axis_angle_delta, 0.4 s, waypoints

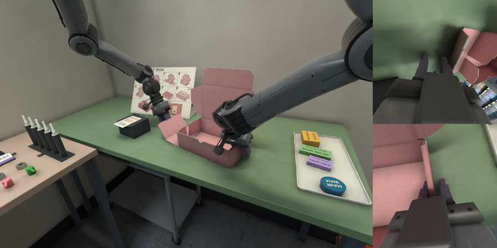R 295 -155 27, 45 -18 -87, -19 -98 11, 28. L 368 240 28, -9 -41 -91, -19 -89 42, 33. Base. Camera -307 -278 445, 77 47 -44, 49 -87 -7

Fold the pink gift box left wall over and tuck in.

right position: 0.1 0.0 -0.8; rotation: -0.60 -0.74 -0.30 1.9
left position: -0.8 -3.6 2.8; rotation: -0.24 0.04 0.97 0.1; gripper: 6.0
base: 0.0 0.0 0.0
